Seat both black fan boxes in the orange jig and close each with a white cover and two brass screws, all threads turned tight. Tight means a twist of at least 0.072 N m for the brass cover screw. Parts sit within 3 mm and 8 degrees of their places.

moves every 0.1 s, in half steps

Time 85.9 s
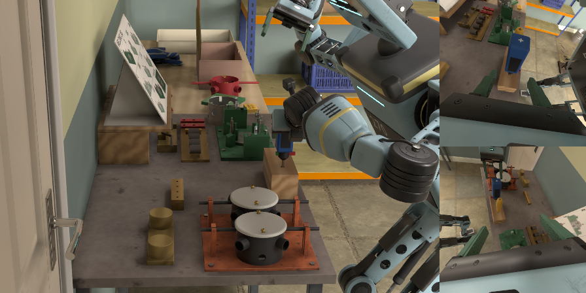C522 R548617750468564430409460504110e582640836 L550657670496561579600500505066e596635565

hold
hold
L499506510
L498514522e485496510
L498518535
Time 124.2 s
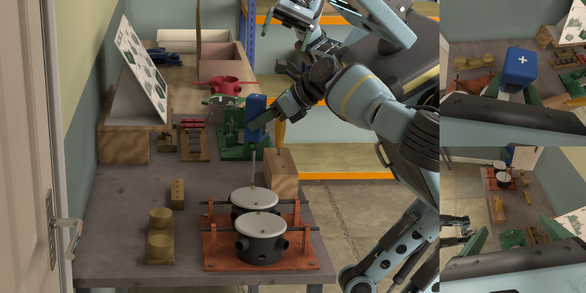C522 R548617750468564430409460504110e582640836 L525641643426562527535500594042e604618563

L502512501
L500512500
L500512500
L501508498501500498500
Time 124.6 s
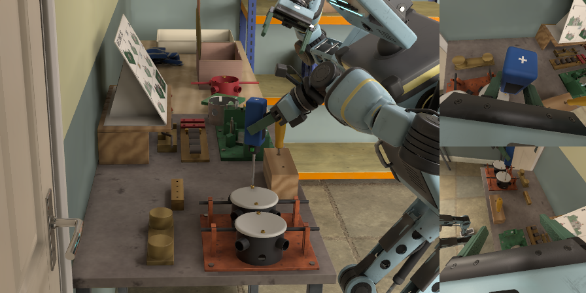C522 R548617750468564430409460504110e582640836 L525643644426561528535500594042e604620562

L501506498
hold
hold
L501508498
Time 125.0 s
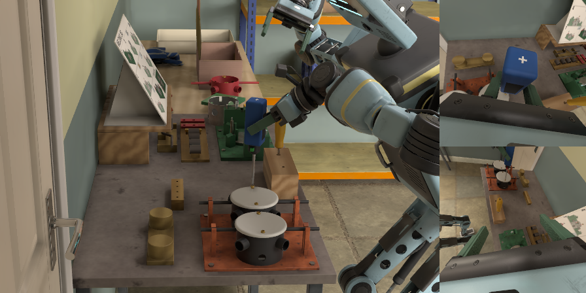C522 R548617750468564430409460504110e582640836 L525643644426561528535500594042e604620562

L501510498
hold
hold
hold
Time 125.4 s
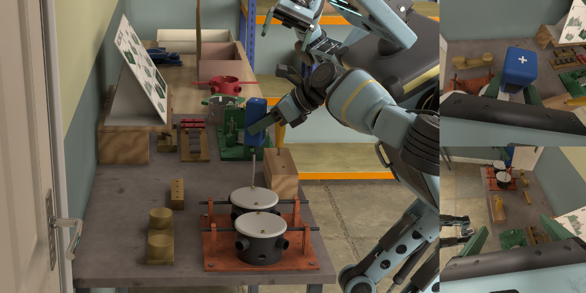C522 R548617750468564430409460504110e582640836 L525643643426561528535500594042e604620562

L500510500
hold
hold
hold
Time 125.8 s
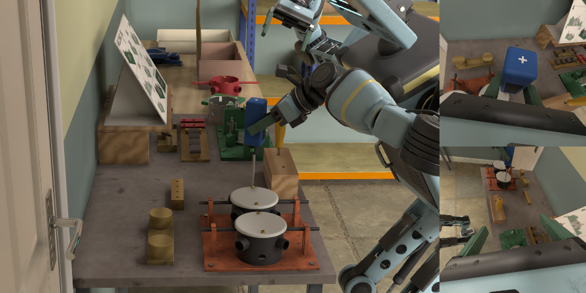C522 R548617750468564430409460504110e582640836 L525643644426561528535500594042e604620562

hold
hold
hold
hold
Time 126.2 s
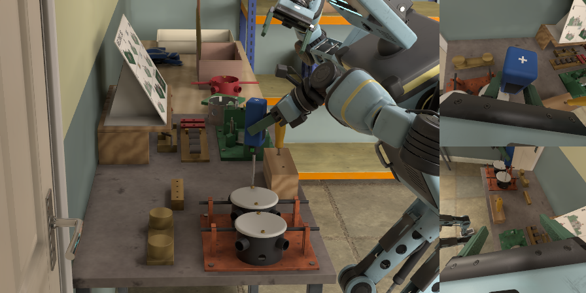C522 R548617750468564430409460504110e582640836 L525643644426561528535500594042e604620562

hold
L501510498
hold
hold
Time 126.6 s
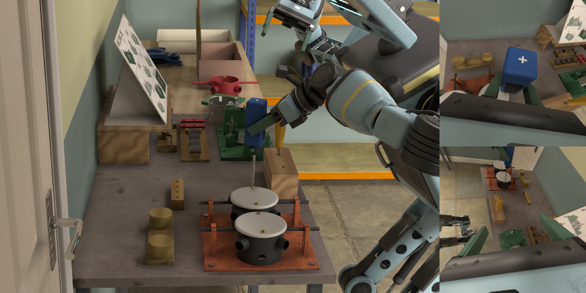C522 R548617750468564430409460504110e582640836 L525644643426561528535500594042e604620562

hold
hold
L500510500
hold
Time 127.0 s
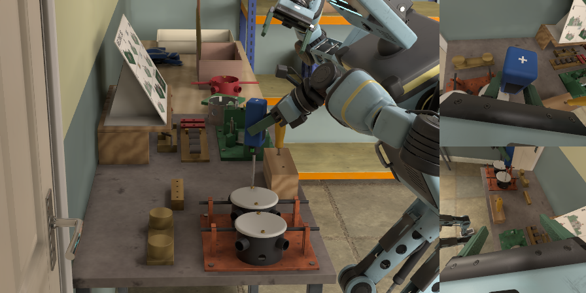C522 R548617750468564430409460504110e582640836 L525644644426561528535500594042e604620562

hold
hold
hold
hold
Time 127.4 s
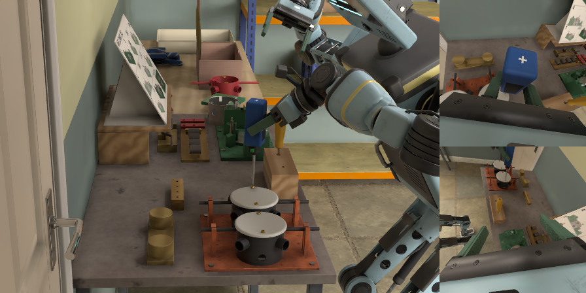C522 R548617750468564430409460504110e582640836 L525644644426561528535500594042e604620562

hold
hold
hold
hold
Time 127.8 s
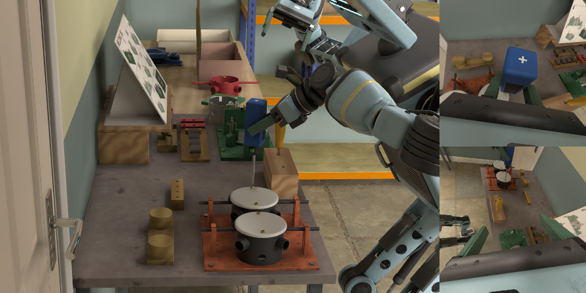C522 R548617750468564430409460504110e582640836 L525644644426561528535500594042e604620562

hold
hold
L500510500
hold
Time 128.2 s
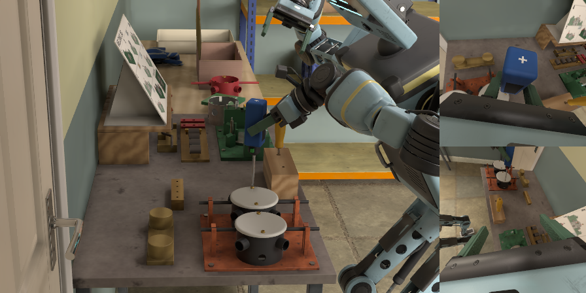C522 R548617750468564430409460504110e582640836 L525644644426561528535500594042e604620562

hold
hold
hold
hold
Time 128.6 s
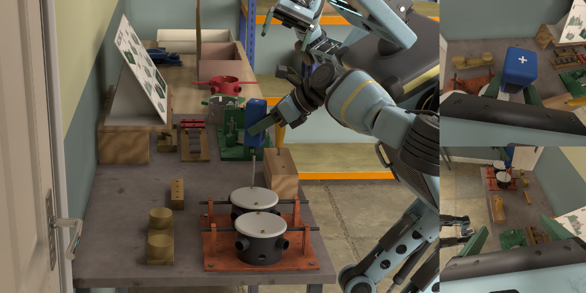C522 R548617750468564430409460504110e582640836 L525644644426561528535500594042e604620562

hold
hold
hold
hold
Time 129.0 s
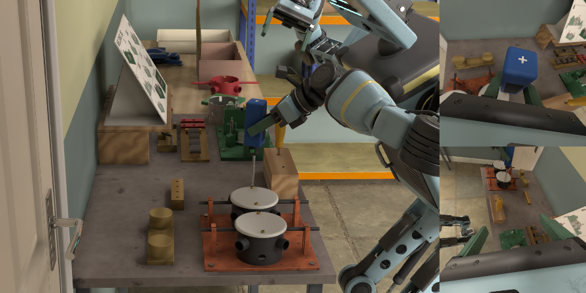C522 R548617750468564430409460504110e582640836 L525644644426561528535500594042e604620562

hold
hold
L501510498
hold
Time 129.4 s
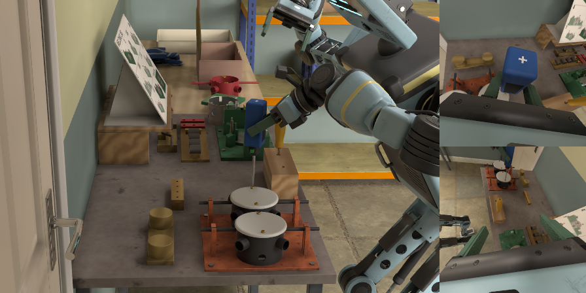C522 R548617750468564430409460504110e582640836 L525644643426561528535500594042e604620562

hold
L498510499
hold
hold
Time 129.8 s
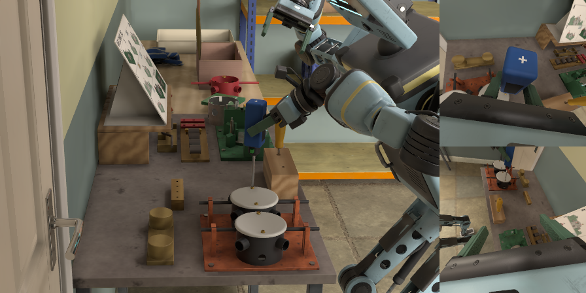C522 R548617750468564430409460504110e582640836 L525644644426561528535500594042e604620562

hold
hold
hold
hold
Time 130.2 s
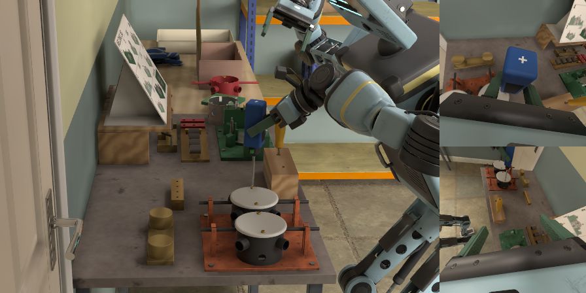C522 R548617750468564430409460504110e582640836 L525644643426561528535499594042e604621562

hold
hold
hold
hold
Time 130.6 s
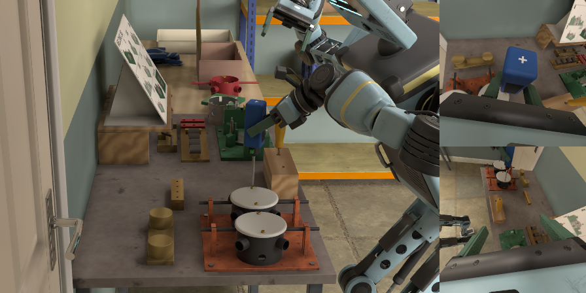C522 R548617750468564430409460504110e582640836 L525644643426561528535499594042e604621562

hold
L500508500498502499500
hold
hold
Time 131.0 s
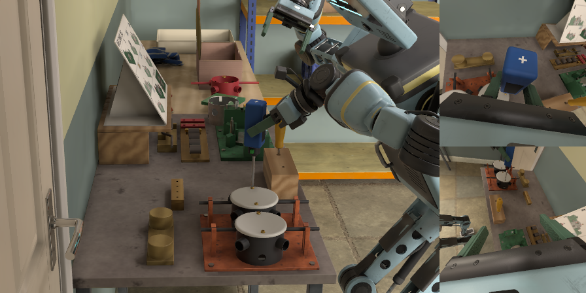C522 R548617750468564430409460504110e582640836 L525644643426561528535499594042e604621562

hold
hold
hold
hold
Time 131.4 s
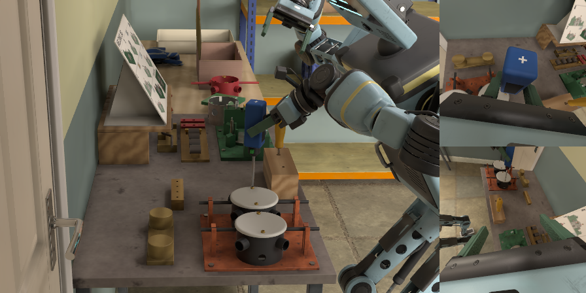C522 R548617750468564430409460504110e582640836 L525644643426561527534499594042e604621562

hold
L500504500
L502500501498500499500
L500500500498490499500
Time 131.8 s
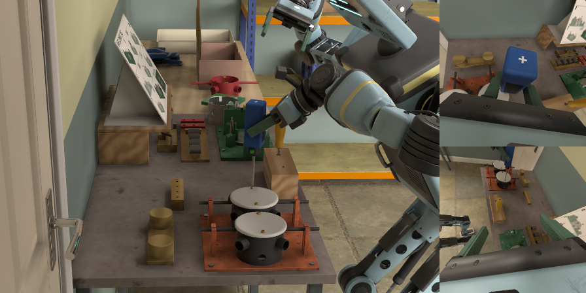C522 R548617750468565430409460504110e582640836 L525644643425561526532499595042e603620562

L500496500498480499500
L500490500498484499500e483480514
L502482499
L502474499
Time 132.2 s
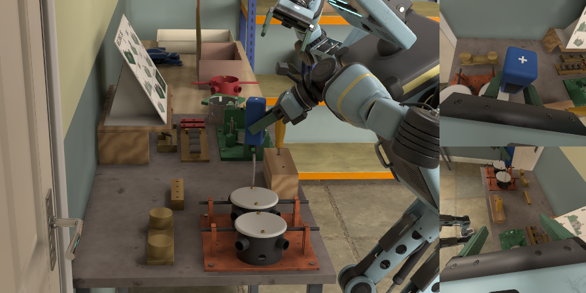C522 R548617750468565430409460504110e582639836 L525642643424562519524500597042e601617564

L502468501
L502468509500508500500
L505472518500520500500
L508478528502530501500
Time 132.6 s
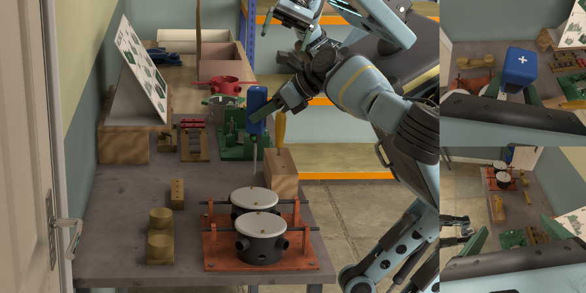C522 R548617750468564430409460504110e582639836 L526636646426562526533500594042e601615565

L514484538501536502500
L517492547499538502500e499498502
L518498551500538500500
L519502554500538500500
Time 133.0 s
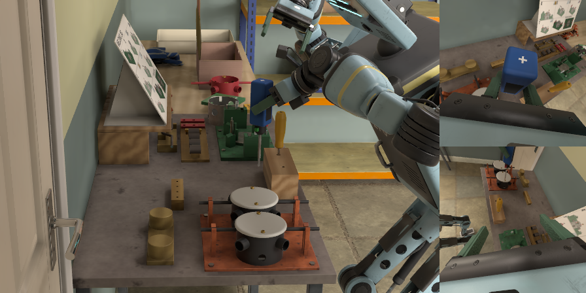C522 R548617750468564430409460504110e582639836 L529635656436562546558500581042e601616564

L522506552500538500500
L524508553500538500500
L524508553500538500500
L524510551500538500500
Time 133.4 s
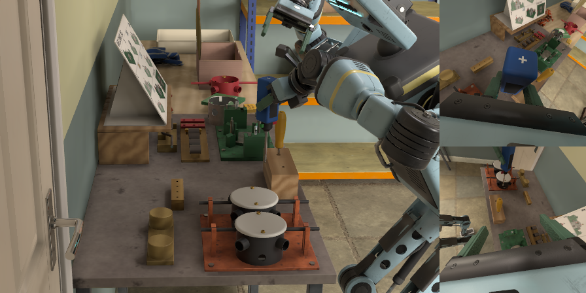C522 R548617750468565430409460504110e582639836 L535637667452562562579500561042e597618566

L526512552502538501500
L528514552502538501500
L529516550500540500500
L529516548500540500500e465516525
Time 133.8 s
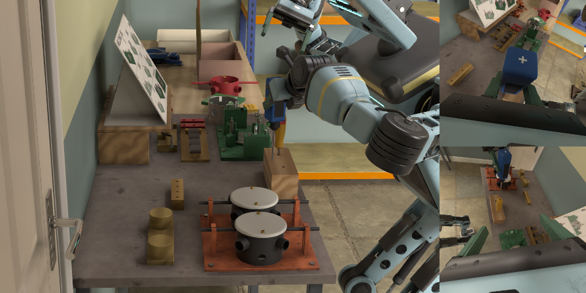C522 R548617750468565430409460504110e582639836 L541640679472562574593500536042e590623570

L530516546500538500500
L529516544500534500500
L525514537500530500500
L519510528500524500500
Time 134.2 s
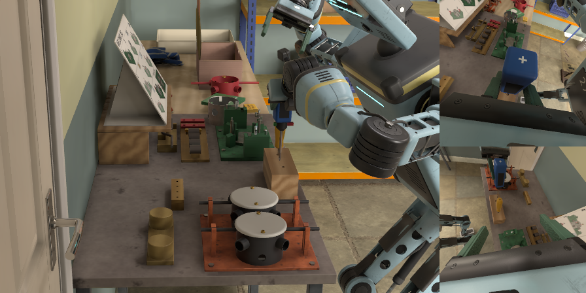C522 R548617750468565430409460504110e582639836 L546644687491562578599500512042e583627576

L513508520502518501500
L509504511502510501500
L505502506500504500500
hold
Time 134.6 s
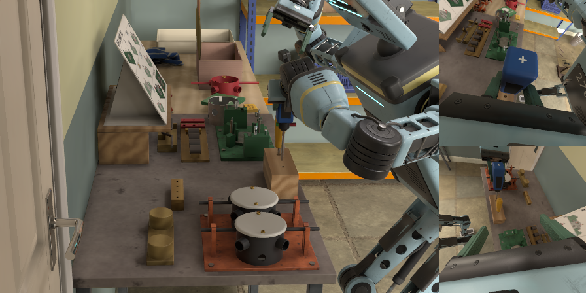C522 R548617750468565430409460504110e582639836 L548645690496562579600500505042e580629578

L500500500500502500500
hold
hold
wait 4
L502502494
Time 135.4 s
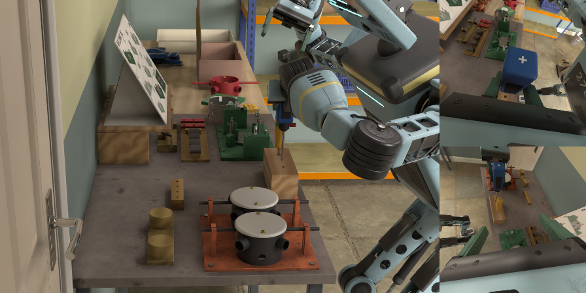C522 R548617750468564430409460504110e582639836 L548645690497562579600500504042e580629578

L503508488500498500500
L503512488
L502514492
L501518496
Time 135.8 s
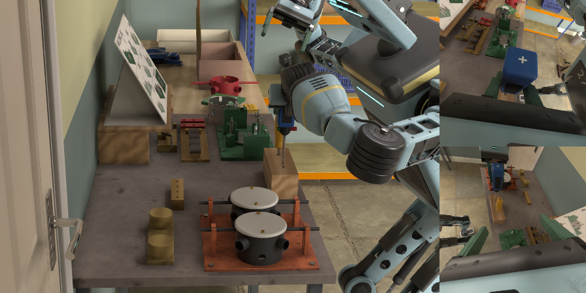C522 R548617750468564430409460504110e582639836 L548647688496562579600500505042e582631576

L501520498
L501512498
hold
L502498501
